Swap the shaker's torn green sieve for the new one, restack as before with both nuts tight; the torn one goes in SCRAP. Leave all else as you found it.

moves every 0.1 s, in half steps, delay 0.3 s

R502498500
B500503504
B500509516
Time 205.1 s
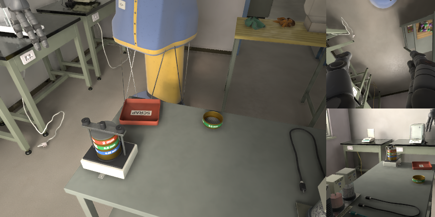C539 R364582460500600500578500437152t500408677i515590678m485590678e322473560

R506498499 B499518531
B499526545
B499533556
B498538564
B497540569
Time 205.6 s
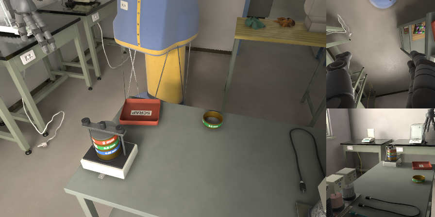C539 R382582446500600500583500444152t500408677i515590678m485590678e332473542

B497540569
B498538565
B499534558
B499528548
B499520534
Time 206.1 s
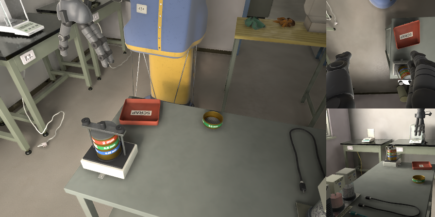C539 R441582417500600500594500467152t500408677i515590678m485590678e367473498

B500511518
hold
R498498501
hold
hold
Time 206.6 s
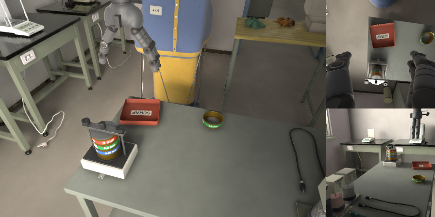C539 R468582410499600500597501477152t500408677i515590678m485590678e386473482

hold
R497492491500506500500e509488505
R484488476500514500500t500504500i500496500m500496500e517476512
R470492453500524500500t500512500i500488500m500488500e515492498
R455500430499534502500e508516480
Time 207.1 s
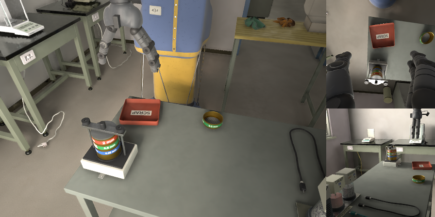C539 R467582409500600500597500476152t500408677i515590678m485590678e387472482

R443508412500538500500t500510499i500489499m500489499e507530469
R440510404500538500500t500508499i500490499m500489499e511534466
R440514404498538501500t500507500i500489500m500489500e514536460
R443514407497538503500t500506500i500488500m500488500e517538457
R449516422498536501500t500506500i500487500m500487500e517540459
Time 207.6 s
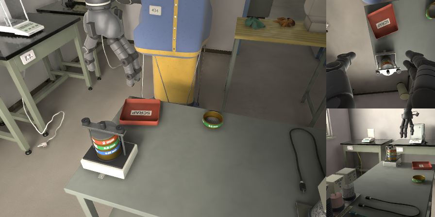C539 R453583389501600501585500447128t500423676i515574678m485574678e390475478

R459518435498534501500t500507500i500488500m500488500e515538465
R473516458498526501500t500508500i500488500m500488500
R488512478498518501500t500509500i500488500m500488500
R496506493t500509500i500488500m500488500
Rt500509500i500488500m500488500
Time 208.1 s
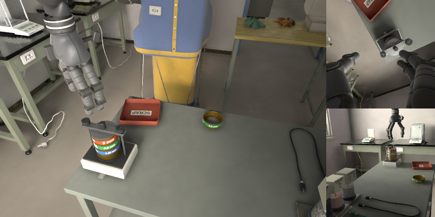C539 R440588368501600501564500423100t500433677i515556678m485556678e394484469

R501498502499500502500t500510500i500488500m500488500
Rt500510500i500488500m500488500
R504498501t500511500i500488500m500488500
Rt500512500i500488500m500488500
R504504501t500512500i500490500m500490500
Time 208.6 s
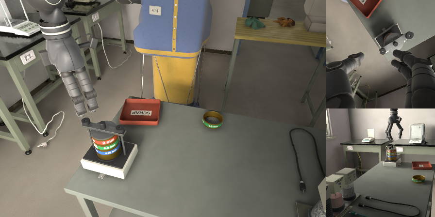C539 R439589367500600500561501421068t500448677i515538678m485538678e394485468

R504512501t500512500i500495500m500495500
R502526501t500512500i500496500m500497500
R502536501t500512500i500498500
R504534501t500504499i500495499m500495499
R504522501t500501500i500499500m500499500
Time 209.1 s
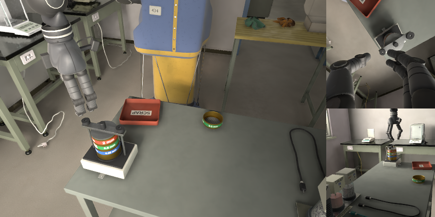C539 R440593367500600500561501421038t500465677i515526678m485526678e394487467

R504510501t500504499i500498499m500498499
Rt500512497i500493498m500494498
Rt500503500i500501500m500501500
Ri500503501
hold
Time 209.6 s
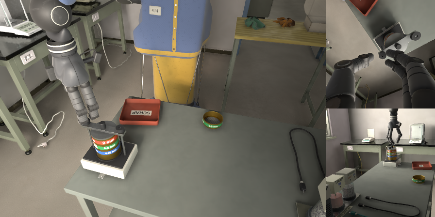C539 R440599367500600500561501421025t500475676i515522677m485522677e392490465

Rm500502501
hold
R505496504
R507494504
hold
hold
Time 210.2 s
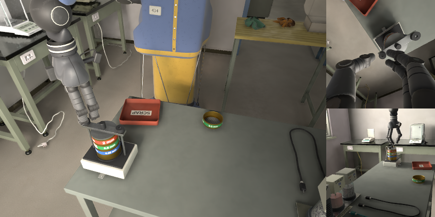C539 R440599367500600500561500421028t500474676i515524678m485524678e392490465

R502498501
hold
R500502500
R500504500
R500506500e501506496
R502506501e501506496
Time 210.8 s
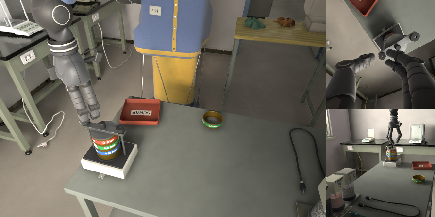C539 R440599367500600500561500421028t500474676i515524678m485525678e392490465

R504506501e499510496
R502508501e500512494
R502506501e499508496
R501506502
R501506502
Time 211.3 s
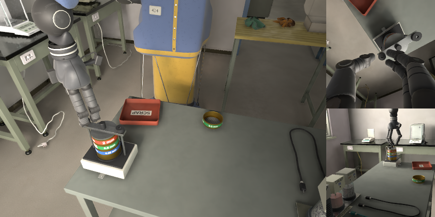C539 R440601367500600500561500421028t500474676i515524678m485525678e392491465

R502506501
R502506501
R504506501
R501496502
R503496503
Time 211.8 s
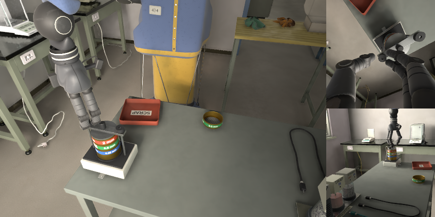C539 R440604367500600500561501421028t500474676i515524678m485525678e392492464

R504498501
hold
hold
hold
R502494501
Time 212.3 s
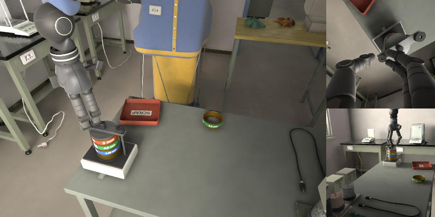C539 R440604367500600500561500421028t500474676i515524678m485525678e392492464

R502492501498502499500t500503499i500498499m500497499
R501492502498514499500t500507498i500495498m500494498
R501494502500532500500t500510497i500492498m500492498
R503498503500554500500t500500501i500500501m500500501
R503500503500572500500t500495502i500503502m500503501e502510492
R503498503502578501500m500503501e510500495
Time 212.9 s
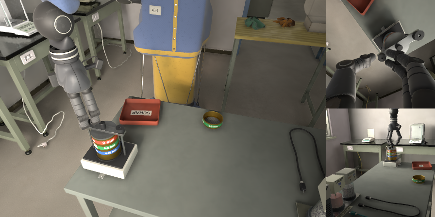C539 R440603367500600500554500416020t500479675i515521677m485521677e390493464

R506494502500580500500t500502501i500497501m500501501
R506498502500580500500i500495500e491528489
R501502502500574500500t500505500m500499500
R502500501500546500500t500505500i500499500
R502498501500516500500t500505500m500500499
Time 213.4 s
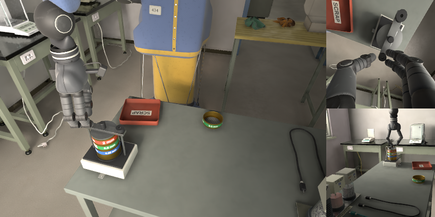C539 R441603367500600500488500401022t500478677i515521678m485523678e389496463

R501498502t500505500i500501500
Rt500504498i500497499m500496499
Rt500511494i500489496m500489497
Rt500519490i500482493m500483494
Rt500522489i500481492m500482493
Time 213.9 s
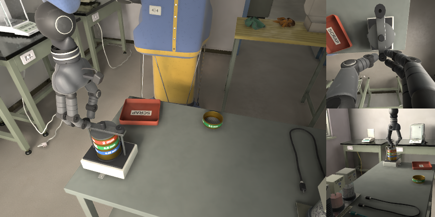C539 R441603367500600500460500408014t500484677i515519678m485523678e388499462

Ri500482493m500484494
Rt500523489i500481493m500483494
R500496500499492502500t500524488i500481492m500482493
R499496498501484502500i500480492m500481493
R499496498500480500500
R498496499500480500500e506494500
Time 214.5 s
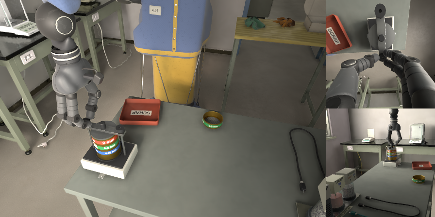C539 R441604367500600500461500408009t500486675i515516677m485519677e388499462

R498496499500486500500
hold
hold
R498496499499482502500
R496496499499462502500e512488502
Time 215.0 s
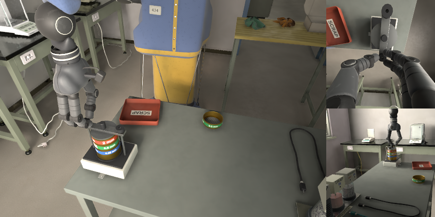C539 R441603366500600500474500403009t500485676i515515677m485518677e389497462

R496496499498436499500e519472506
R496496499498412499500
R497496497499400502500e527470506
R497496497499396502500
R497496495500394500500e529470507
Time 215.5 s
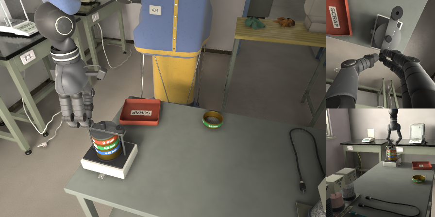C539 R440603367500600500510500401009t500485676i515515677m485518677e392492464

R497496495498394499500
R499496496498396499500e533470508
R501496496500396500500
R504496495499394502500
R504496495498394499500e540472506
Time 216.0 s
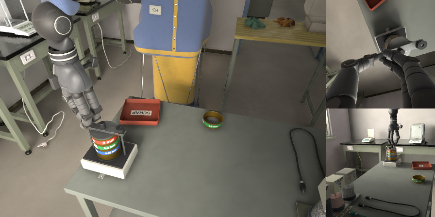C539 R439603366500600500588500453009t500485676i515515677m485518677e400482467

R505496497498394499500
R505496497498396499500
R505496497500400500500e529488501
R506496500500402500500e516498496
R506496500500404500500e504504495
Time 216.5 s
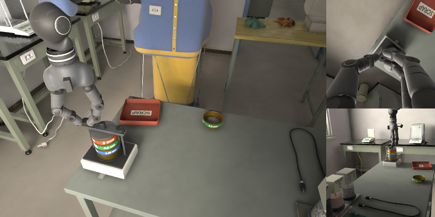C539 R439603365500600500588500548009t500485676i515515677m485518677e410474470

R506496502498404499500e502506494
R508496502498404499500e501506496
R507496504500406500500e502508494
R507496504500406500500e502508492
R505496506500406500500e502506492
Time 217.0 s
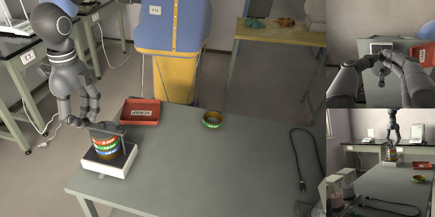C539 R440603364500600500515500599009t500485676i515514677m485518677e412473470

R505496506500406500500e502506494
R504496507500406500500e502506494
R502496507500406500500e502506494
R502496507499406502500e502506494
R502496507499406502500e502506494
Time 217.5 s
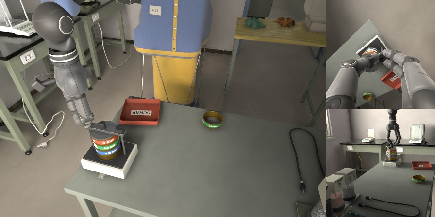C539 R441603364500600500432500573009t500485676i515514677m485518677e413472470

R500496506502406501500e500506494
R498496506502406501500e500506494
R498496506500406500500e499506496
R496496505500406500500e499506496
R496496505499422502500e502506494
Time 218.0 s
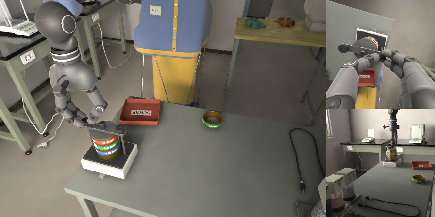C539 R441603365500600500400500492009t500485676i515514677m485518677e413472470

R497496503499458502500
hold
hold
R502498501500500500500
hold
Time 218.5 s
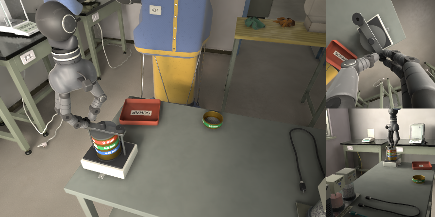C539 R441603366500600500425500434009t500485676i515514677m485518677e412472471

hold
hold
R502498501
hold
hold
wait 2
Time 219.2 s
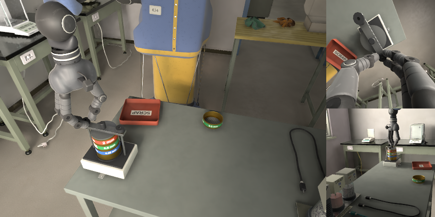C539 R441603366500600500425500434009t500485676i515514677m485518677e413472471

R499496502500502500500t500514494i500490496m500490496
R496496501500506500500t500501500i500499500m500499500e488514492
R496496501499508502500t500499500i500501500m500501500e486516490
R498496501499510502500t500498500i500503500m500503500e494512492
R499496502500512500500t500498499i500504500m500504500
R499494502500518500500t500493499i500509500m500508500
R499492502500536500500t500491499i500511500
R502492501500554500500t500492500m500503500
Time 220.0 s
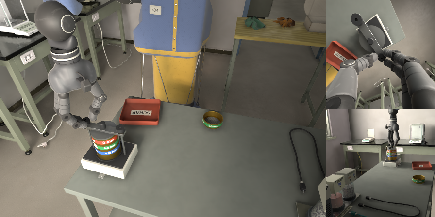C539 R441603366500600500420500439015t500481677i515516678m485520677e410473470

R504494499500576500500t500496500i500504500
R504496499500594500500t500499501
R502496499500602500500
R501494498502602501500
R500494500502604501500
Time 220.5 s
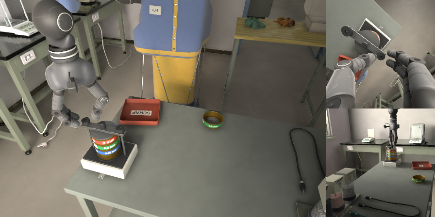C539 R441602365500600500401500487032t500472676i515527678m485526678e403478468

R502494499499604502500
R502496501499604502500
R500498500500602500500e484536483
R500498500500600500500
R500498500500600500500
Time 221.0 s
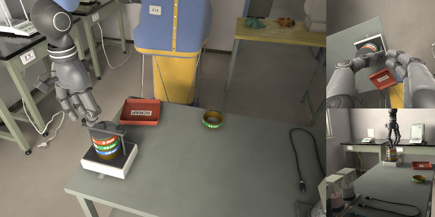C539 R440601365500600499435500576032t500472677i515527678m485526678e395488465

R499498502500600500500
R499498502502598501500
R501498502502598501500e493530488
R501498502500598500500
R501496502500598500500
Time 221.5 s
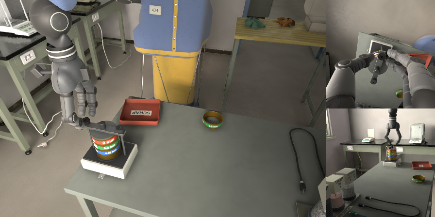C539 R440601365500600499525501597032t500472677i515527678m485526678e390497462

R499496504500598500500
R501500504500598500500e493528489
R503500503500596500500
R503500505502594501500e499522491
R503500505500594500500e500514492
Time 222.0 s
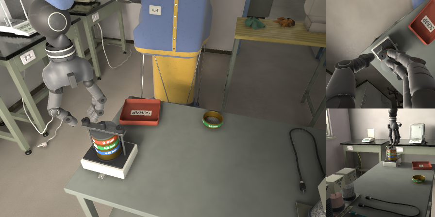C539 R439601365500600499593500536032t500472677i515527678m485526678e386504461

R503500503500594500500e499510496
R503500505500594500500e501508496
R503500505500594500500e501508496
R503500503500594500500e502508494
R504500501500594500500t500503500i500499501m500499501e502508494
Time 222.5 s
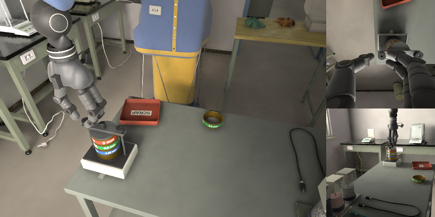C539 R439602366500600500586500449032t500472677i515527678m485526678e385507460

R506500502500594500500t500506500i500496501m500496501e504508495
R505500504500594500500i500496500e504508495
R503500503500586500500t500506500i500494500m500494500e506494500
R504500501500574500500t500505500i500494500m500494500e515472505
R504498501500554500500t500505500i500495500m500494500e519468506
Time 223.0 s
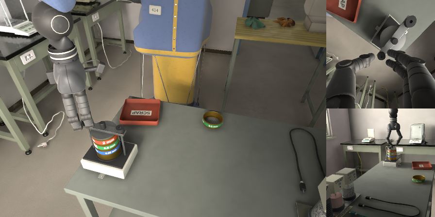C539 R440603366500600500513500401026t500476677i515525678m485524678e385507460

R504496501500532500500t500501500i500494500m500494500e511482504
R504496501498516499500i500494500m500494500
R502498501i500499499m500494499
Rt500503499i500498499m500498499
Rt500509497i500495498m500496498
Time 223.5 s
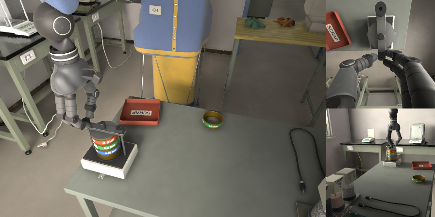C539 R440603366500600500461500408015t500480677i515518679m485516679e387501461

Rt500515495i500490497m500493497
Rt500513495i500491497
Ri500491497
R504496501500490500500t500513494i500489496m500491496e515490498
R505496504500476500500t500515494i500488496m500490496e518480501
R505496504500450500500
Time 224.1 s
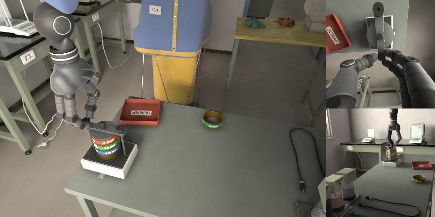C539 R440603366500600500460500408011t500481677i515517678m485514678e387501461

R503496503500420500500i500487495e516480503
R501496502500402500500m500489496
R503496503500398500500e522474505
R503496503500398500500
R503496503500398500500e528472504
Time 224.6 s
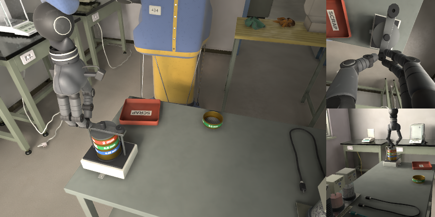C539 R440603366500600500506500400011t500482676i515517678m485514678e391494464

R503496503500398500500
R503496503500396500500
R503496503500396500500e534472504
R503496503500396500500
R503496503500394500500
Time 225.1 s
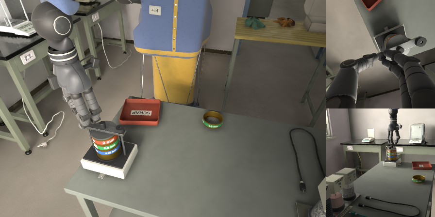C539 R439603366500600500585500448011t500482677i515517678m485514678e397485466

R503496503500392500500e542470505
R503496503500392500500
R503496503499396502500
R503496503500398500500
R503496503500402500500e523492499
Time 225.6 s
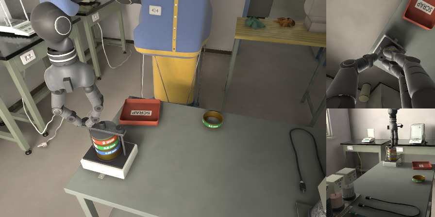C539 R440603365500600500590500544011t500482677i515516678m485513678e407476469

R501496502500406500500e507502496
R501496502500406500500e502506494
R503496503500406500500e502506494
R503496503500406500500e502506494
R503496503500406500500e502506494
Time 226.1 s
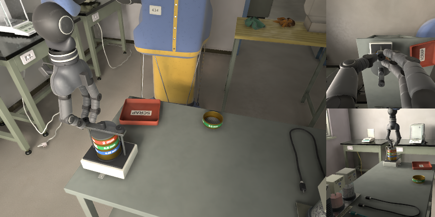C539 R440603365500600500518500598010t500482677i515516678m485513678e413472470

R503496503500408500500e501506496
R503496503500408500500e501506496
R503496503500408500500e501506496
R503496503500408500500e499506496
R503496503500408500500e499506496
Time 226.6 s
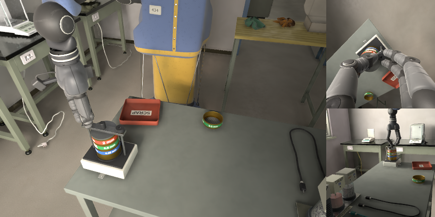C539 R441603365500600500435500576010t500482677i515516678m485513678e413472470

R503496503500408500500e499506496
R503496503500408500500e499506496
R503496503500408500500e499506496
R503496503500408500500e499504498
R503496503500414500500t500511496i500491497m500493497e499506498
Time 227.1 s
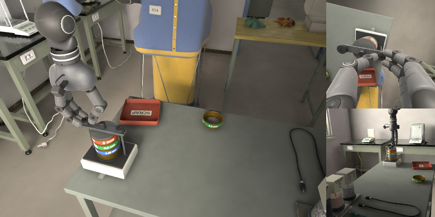C539 R441603366499600500400499497010t500482677i515516678m485513678e413472470

R503496503500450500500t500504499i500497499m500497499
Rt500499500i500501500m500501500e488514492
R504496501500502500500t500497500i500501500m500502500
R504496501501508498500t500496500i500502500m500502500
R504494501500514500500t500496500i500503500m500503500
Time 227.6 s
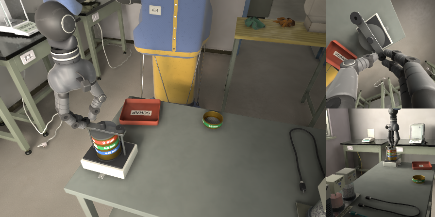C539 R441603366499600500423499436012t500482677i515518679m485514678e411472471

R504494501500520500500t500493500i500508499m500511499
R502494499500534500500i500509499m500512499
R501494498500552500500i500505500m500512499
R502494499500576500500i500501500m500503500
R504494501500594500500m500499500
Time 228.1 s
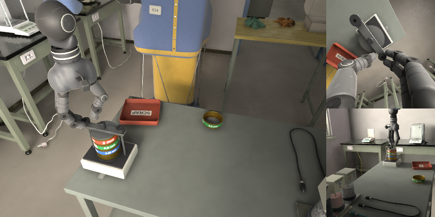C539 R441602366500600500415500447025t500475677i515524678m485522678e409474470

R502494501499602502500
R502494499499604502500i500499500
R502496499500604500500
R501496498500604500500
R500496500502604501500
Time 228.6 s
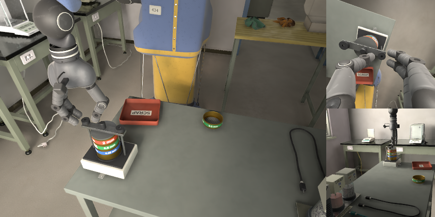C539 R441601365500600500403500526032t500473677i515527678m485527678e400482467

R500496500500602500500e486536483
R502498501500600500500
R500498500500600500500
R499498502500600500500
R499498502502598501500e490532486
